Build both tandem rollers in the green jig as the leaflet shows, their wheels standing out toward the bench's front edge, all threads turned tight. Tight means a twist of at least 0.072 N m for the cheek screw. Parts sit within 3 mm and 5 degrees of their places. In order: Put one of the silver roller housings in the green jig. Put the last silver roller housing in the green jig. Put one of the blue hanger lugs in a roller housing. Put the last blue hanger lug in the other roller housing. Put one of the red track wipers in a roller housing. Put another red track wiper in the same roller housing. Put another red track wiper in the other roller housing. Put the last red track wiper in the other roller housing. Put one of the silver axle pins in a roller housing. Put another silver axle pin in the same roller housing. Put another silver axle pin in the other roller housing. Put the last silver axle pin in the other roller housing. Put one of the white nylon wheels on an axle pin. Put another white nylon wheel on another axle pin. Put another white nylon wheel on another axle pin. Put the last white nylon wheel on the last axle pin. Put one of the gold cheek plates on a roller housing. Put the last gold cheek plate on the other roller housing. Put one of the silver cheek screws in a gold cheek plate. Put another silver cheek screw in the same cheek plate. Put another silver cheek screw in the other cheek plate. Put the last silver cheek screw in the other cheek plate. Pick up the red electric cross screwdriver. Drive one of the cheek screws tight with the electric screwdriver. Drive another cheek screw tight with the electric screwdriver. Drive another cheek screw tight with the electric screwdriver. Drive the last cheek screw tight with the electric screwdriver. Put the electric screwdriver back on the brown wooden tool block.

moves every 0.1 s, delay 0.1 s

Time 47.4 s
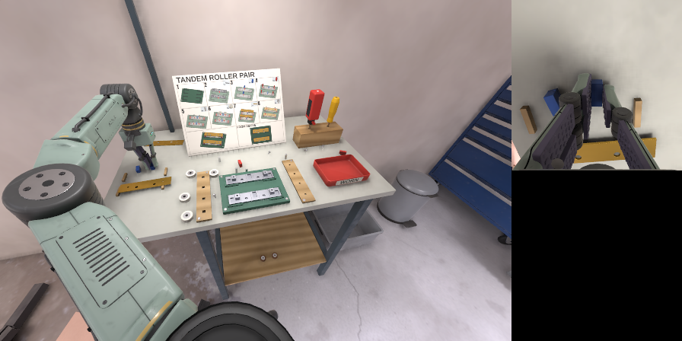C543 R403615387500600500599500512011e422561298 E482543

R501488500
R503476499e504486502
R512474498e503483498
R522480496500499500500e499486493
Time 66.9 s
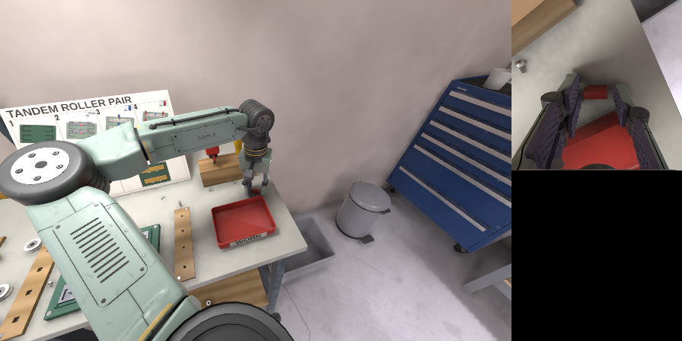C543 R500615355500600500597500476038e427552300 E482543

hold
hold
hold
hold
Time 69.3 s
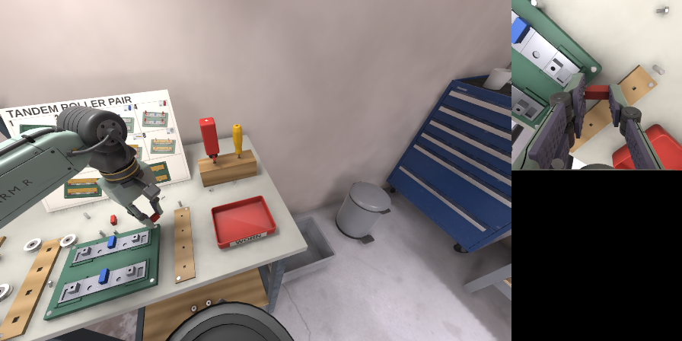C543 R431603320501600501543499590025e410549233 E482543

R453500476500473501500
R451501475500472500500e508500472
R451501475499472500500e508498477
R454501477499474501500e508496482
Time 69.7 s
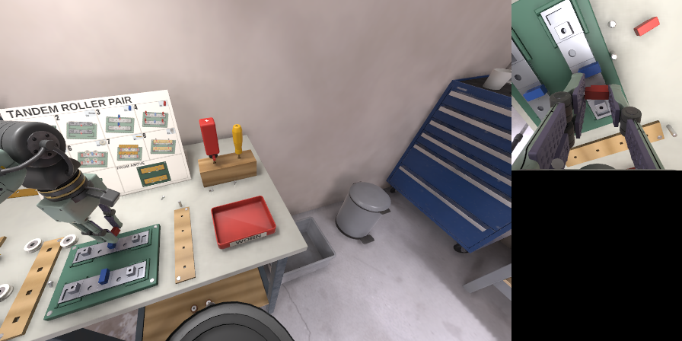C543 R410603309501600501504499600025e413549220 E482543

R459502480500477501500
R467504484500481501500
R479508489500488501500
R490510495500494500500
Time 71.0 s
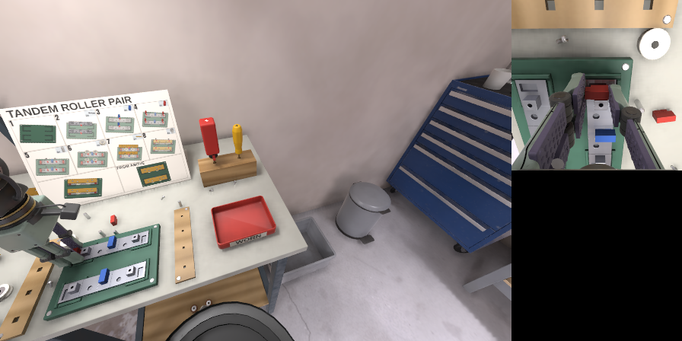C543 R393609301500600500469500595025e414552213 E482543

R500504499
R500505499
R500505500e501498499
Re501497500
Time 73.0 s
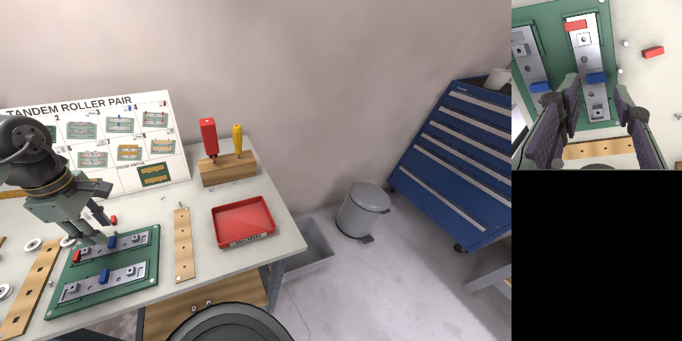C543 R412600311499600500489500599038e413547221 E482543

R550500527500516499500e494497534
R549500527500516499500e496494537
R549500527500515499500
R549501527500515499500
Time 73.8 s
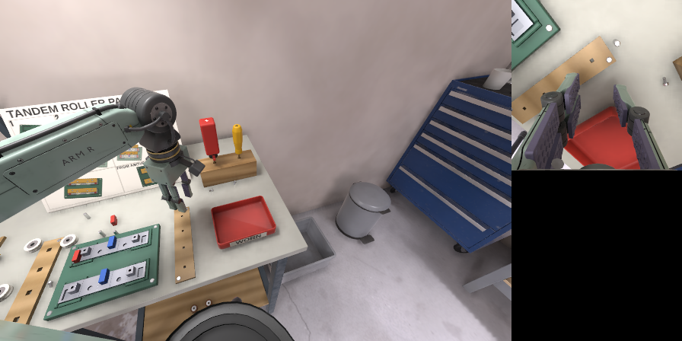C543 R453600333499600499533501594038e410546255 E482543

R549501527501515499500e512502551
R548500526500515500500e517498550
R549500528500516500500e522497551
R549500528501515500500e525498548
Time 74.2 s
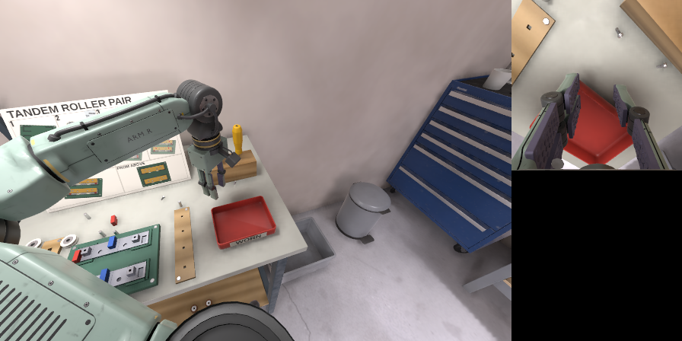C543 R477600346499600499556501583038e418548283 E482543

R548500527501515499500e527499545
R548500527501515499500
R547500527500516500500
R547501528500517500500
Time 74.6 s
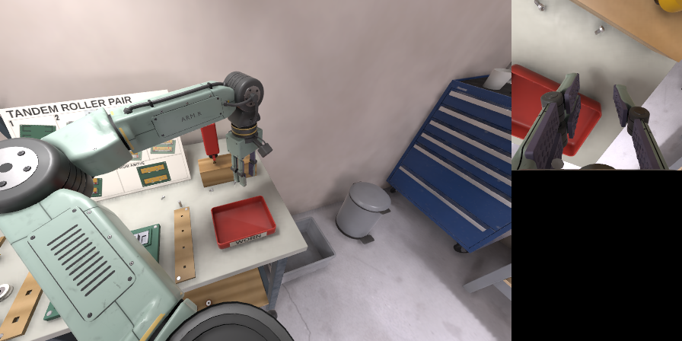C543 R495600356499600500571501570038e427547298 E482543

R543501530501520499500e536504537
R538501535501525499500e536506533
R529500539501532499500e536510531
R520500543500539500500e535511527
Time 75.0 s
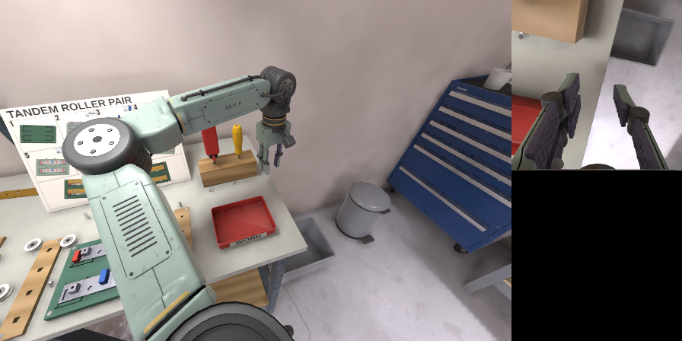C543 R515600371499600499592501540038e447551318 E482543

R511500544500544500500e532507521
R503500542501547500500e526507516
R495500537501549499500e519509512
R487500534501551499500e513510509
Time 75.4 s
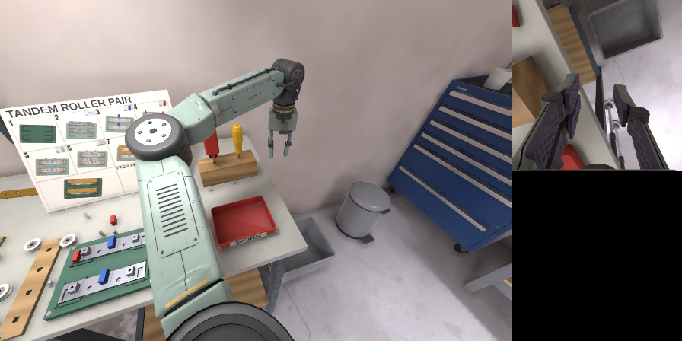C543 R520600387499600499599501485038e457553324 E482543

R479500530501551500500e507508505
R471500525501550500500e502507504
R462500522500550500500e496504499
R454500521500551500500
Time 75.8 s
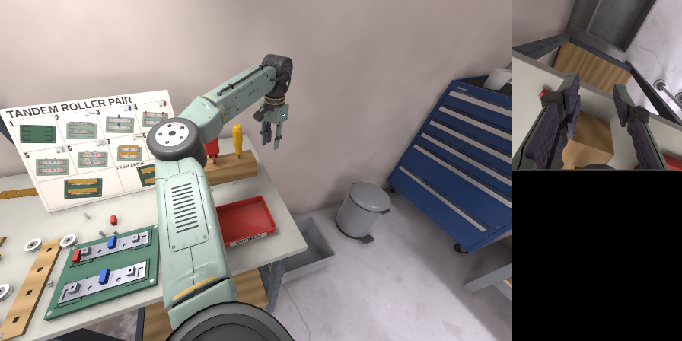C543 R513600399500600499563500422038e462557328 E482543

R451499515501545500500
R450501507501536500500
R460501502500523500500
R480501501500510501500
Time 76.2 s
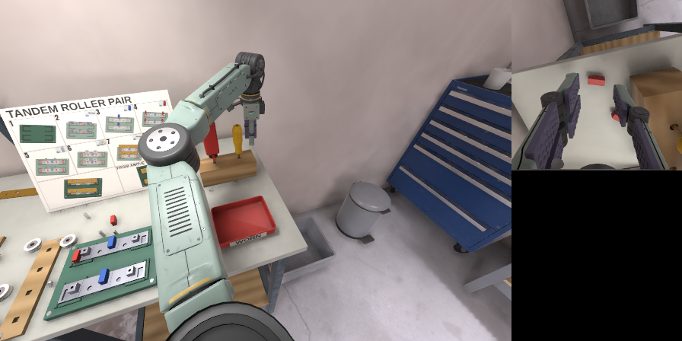C543 R493600406500600500504500400038e456559326 E482543

hold
hold
R500499500500500500500
R500500500
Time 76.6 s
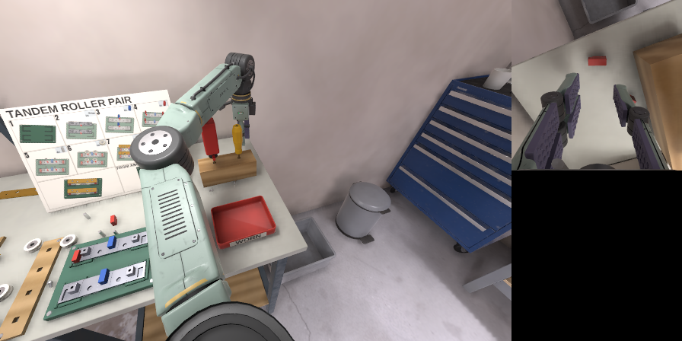C543 R488601406499600500495500400038e454560325 E482543

hold
Re500491497
Re501481495
Re503476494
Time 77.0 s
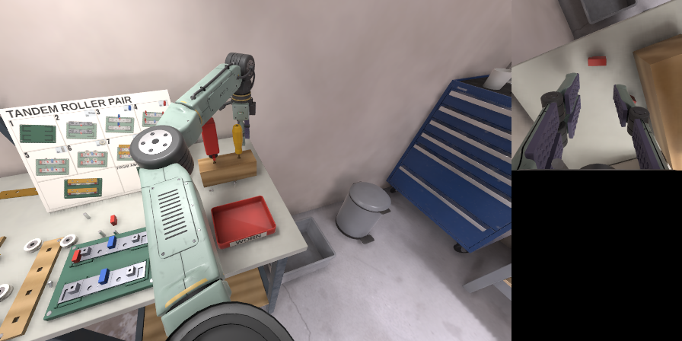C543 R488601406500600500494500400038e455558325 E482543

Re505475494
Re507475494
Re509475494
Re510477494
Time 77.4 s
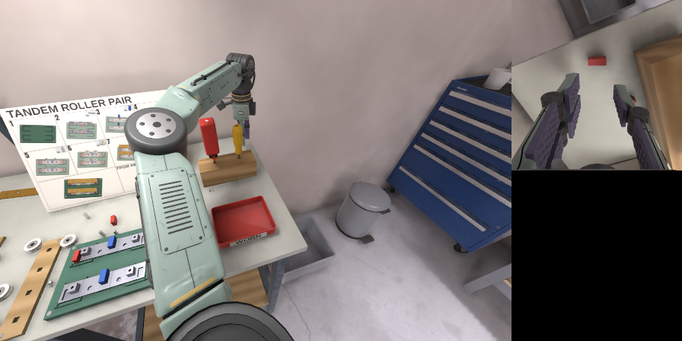C543 R488601406499600499494499400038e457548322 E482543

Re511478494
Re513479495
Re515480495
Re512486496
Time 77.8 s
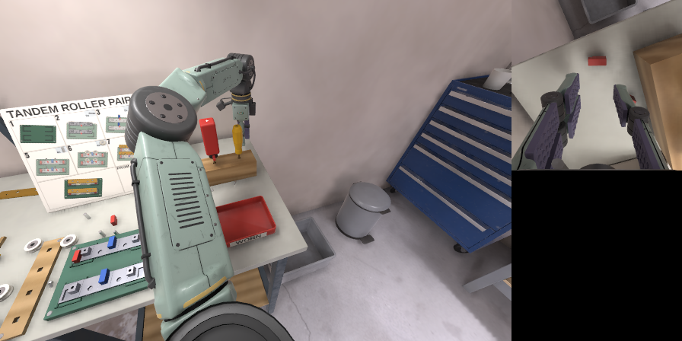C543 R488601406499600500494500400038e462539320 E482543

hold
hold
hold
R504507499
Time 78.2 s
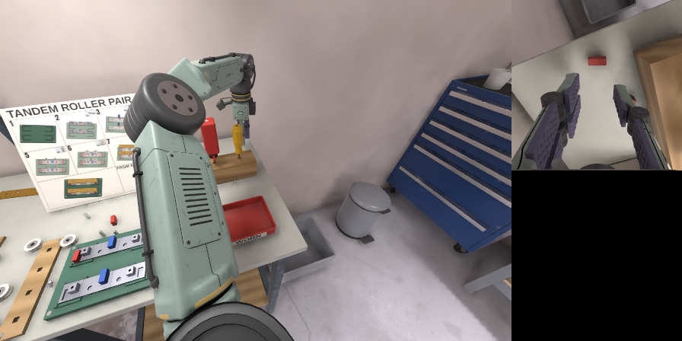C543 R488600406499600500494500400038e465535319 E482543

R508515499e493510502
R509518499500499500500e490514504
R509518499e491514503
R508517499e492514503
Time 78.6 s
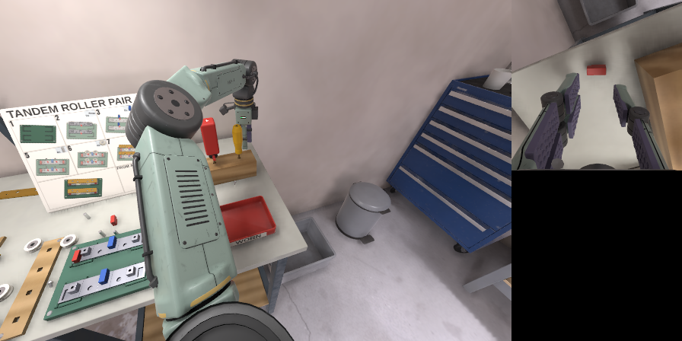C543 R491606406499600500495500400038e462540321 E482543

R507517499500500499500e491516503
R503517500e491516503
R501516500e491516503
R500510500e494511502
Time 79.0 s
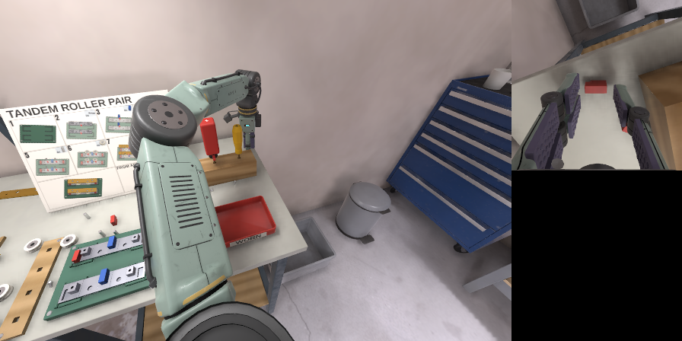C543 R493612405500600500495500400038e459545322 E482543

hold
hold
R500499500500500500479
hold
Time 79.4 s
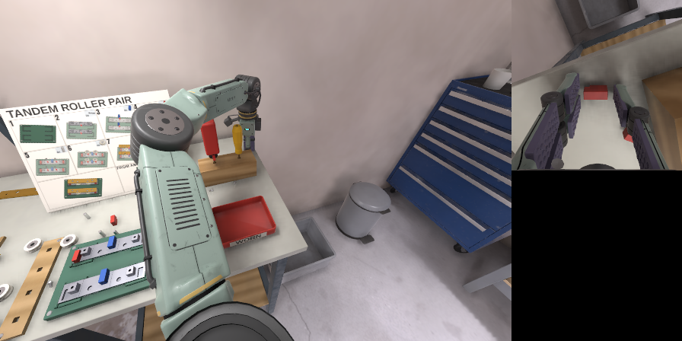C543 R493615405500600500495500400038e458548323 E482543

hold
hold
hold
hold
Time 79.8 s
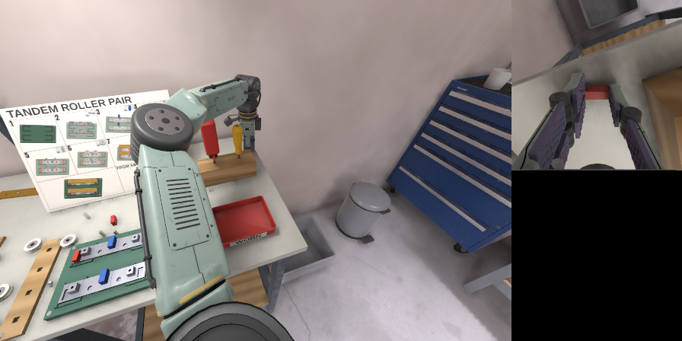C543 R493615405500600500495500400026e458548323 E482543

hold
hold
R500481500e498501499
R501463501501498500500e499501501
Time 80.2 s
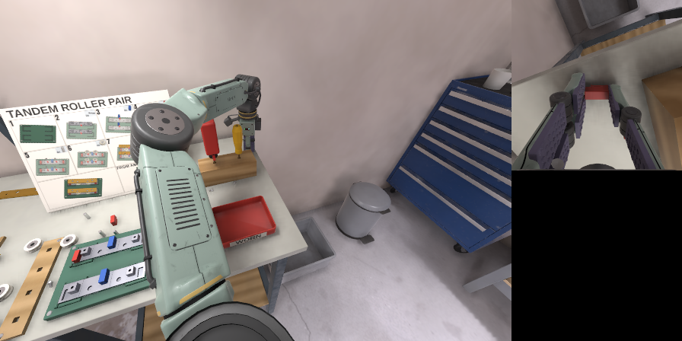C543 R493615405500600500495500400025e458548323 E482543

R506460504501490500500e508498504
R513472505500479500500
R525485501499466500500e517499507
R534495492499455501500e512501505
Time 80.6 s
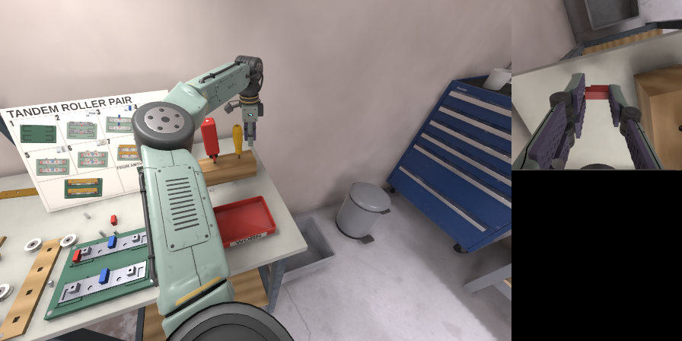C543 R496601407501600500511500401025e460547323 E482543

R536500480500453501500e499500499
R534501469500456500500e488499494
R527500458500465499500e478500490
R521500450499472499500e473504489
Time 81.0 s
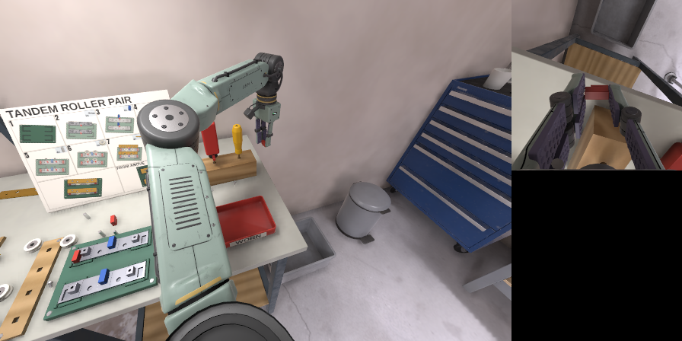C543 R510600399499600501568501426025e461546324 E482543

R514500448499479499500
R509500447499482499500e472502485
R496500449499478499500e469503481
R483501451499470500500e465501475
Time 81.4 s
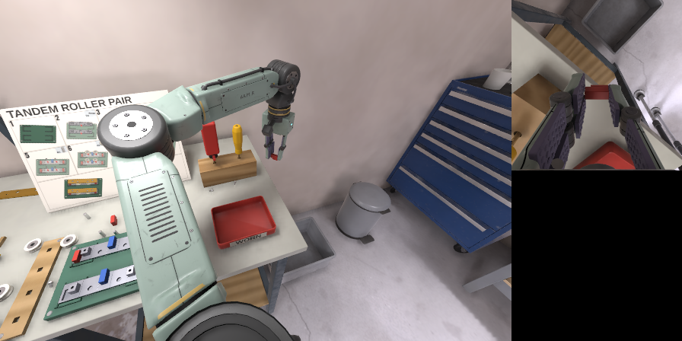C543 R517600378500600501588501453025e449547318 E482543

R469500455498463500500e461505471
R461500460498460499500
R455501464499460499500
R452500467499463500500
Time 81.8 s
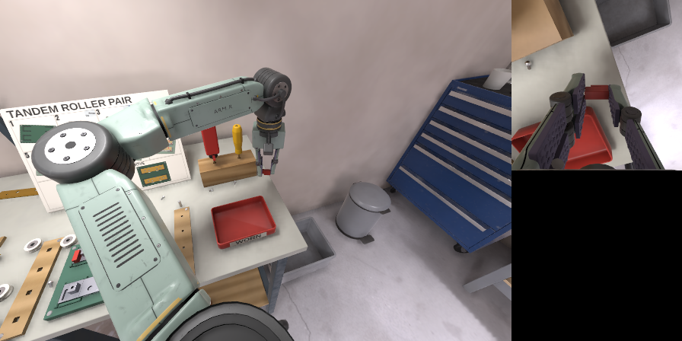C543 R506600359500600501600500501025e433548305 E482543

R450500468498465500500e465502452
R450500470498466500500e467510453
R448501469499466500500
R450500470499467500500
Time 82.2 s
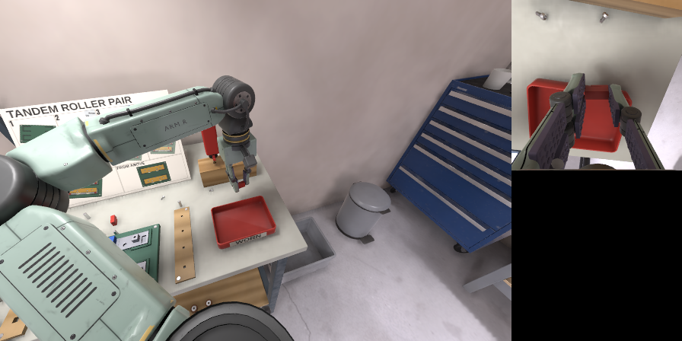C543 R483600345500600501583499556025e416549280 E482543

R450500470499467500500
R449500470499466500500e487496441
R450501470499467500500e492495441
R450500470500467501500e496496442
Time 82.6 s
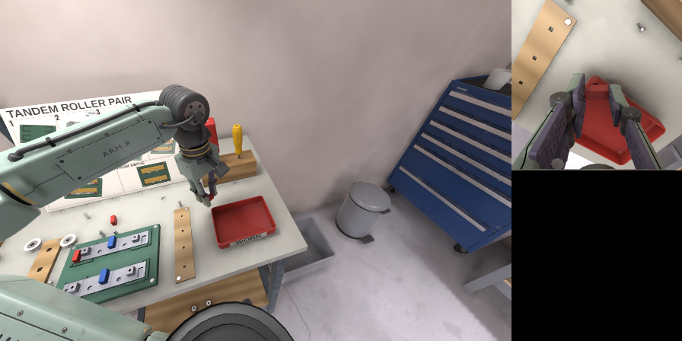C543 R464600334501600500552499585025e410549262 E482543

R451500471500468501500e500498447
R450500471499467500500e503499448
R451500471499467500500e506499451
R453502472499469500500e508499456
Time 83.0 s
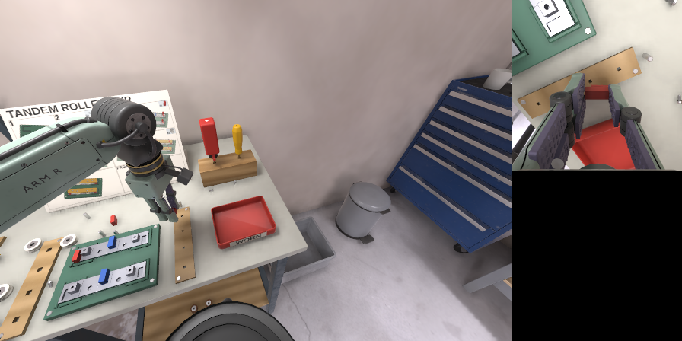C543 R441600320501600500500500600025e410548232 E482543

R465510478500476501500
R478518487500485501500
R489521494500493501500
R496518498
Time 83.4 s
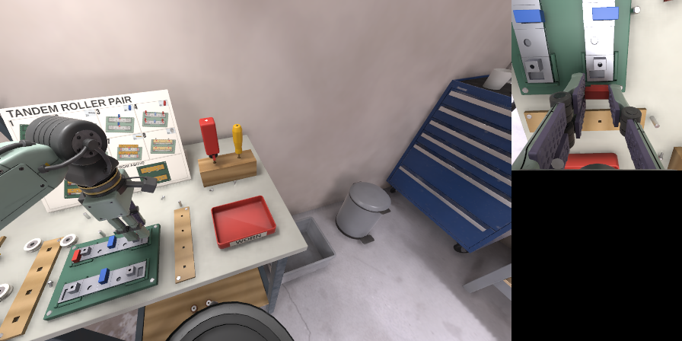C543 R428603312500600500471500596025e412550223 E482543

R500510500
R501504500
hold
hold
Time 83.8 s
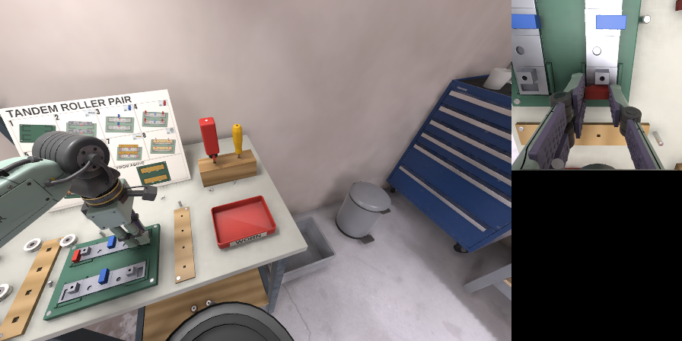C543 R427608311500600500469500595025e411552222 E482543

hold
R501501500499500499500
R501503500
R500505500
R500506500
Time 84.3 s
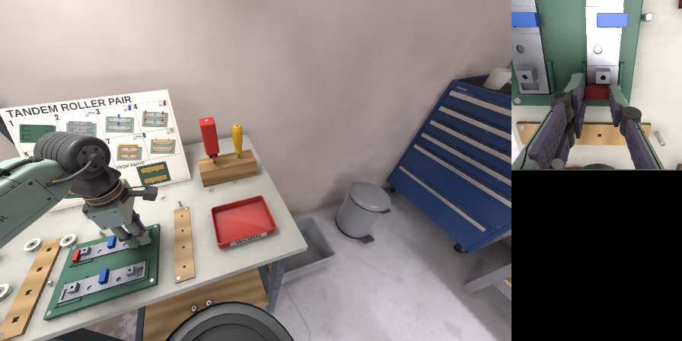C543 R427609311501600500469501595025e411552223 E482543

R500506500
hold
hold
hold
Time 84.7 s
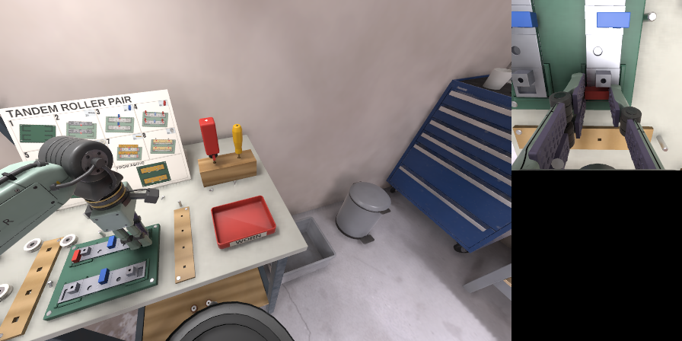C543 R427611311501600500469501595025e410553223 E482543

hold
R500501500500500500510
R500501500500500500507
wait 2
R500490500
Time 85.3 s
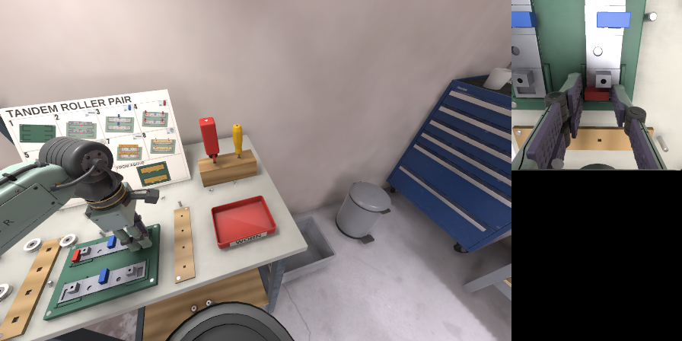C543 R427611311501600500469501595033e411553223 E482543

R500472500
R503461502500502500500e506480503
R508463505500505500500
R517473512500511500505
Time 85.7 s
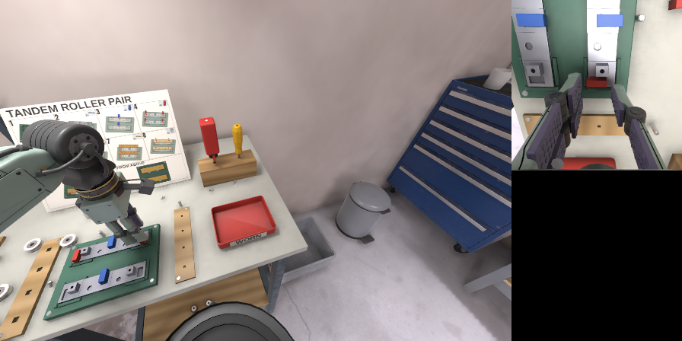C543 R428602312501600500470500595033e412549223 E482543

R528484519500518500500
R538492526500524500500
R544497529500527499500e495497545
R546499530500529499500e498497551
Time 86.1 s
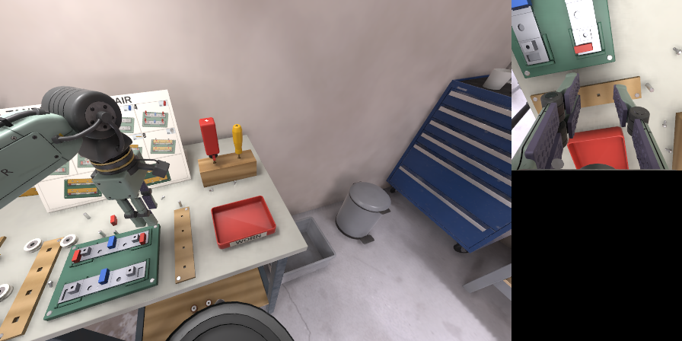C543 R438593319500600500493500600038e411546234 E482543

R546500530500529499500e500499552
R546501530500529499500e502502553
R546501530500529499500e506502554
R546500531501529499500e510503555
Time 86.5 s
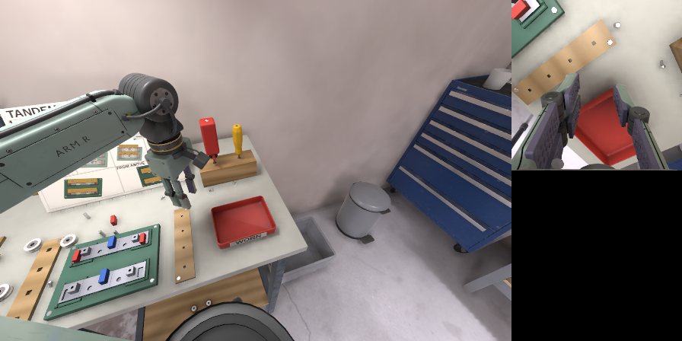C543 R458593331501600499535501594038e411545256 E482543

R545500530501528499500e513503552
R546500530501529498500e517504553
R546500530501529498500e520505551
R546500531501529499500e524506551
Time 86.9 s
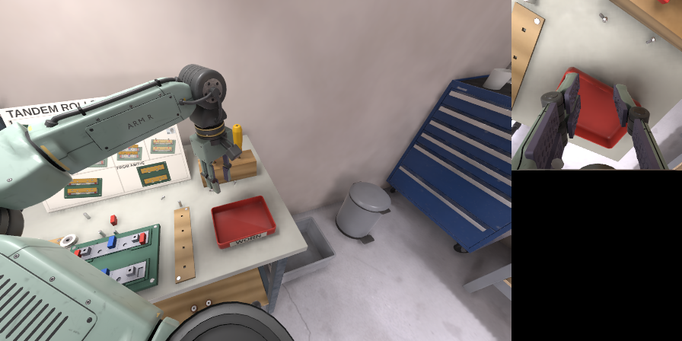C543 R478593344502600498571500571038e417546279 E482543

R545500530501528499500e527506548
R546500530501528499500e530507546
R544501530501528499500e532507542
R542500532501531498500e534508539
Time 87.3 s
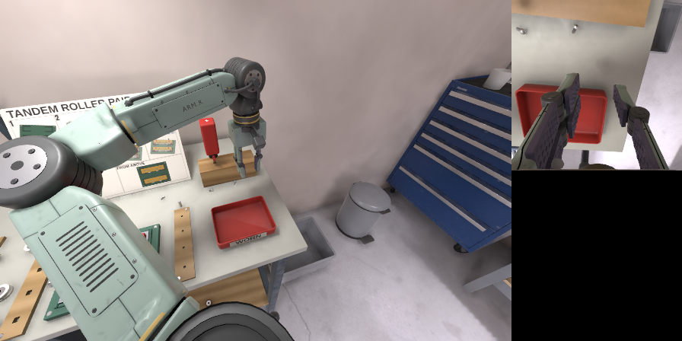C543 R497593357503600498594498535038e429548300 E482543

R537500534501534497500e533511535
R528500539501536495500e531514531
R515501545501535495500
R504501547502534495500
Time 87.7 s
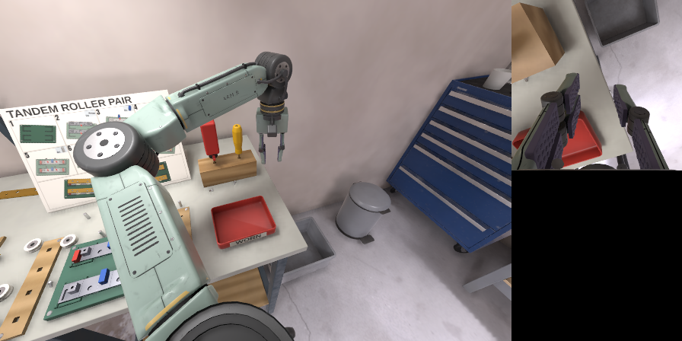C543 R513593372505600496599494487038e444553316 E482543

R498501547502535495500
R491500542503538495500e523509515
R485500537504541494500e518505510
R476500532505542494500e512505507
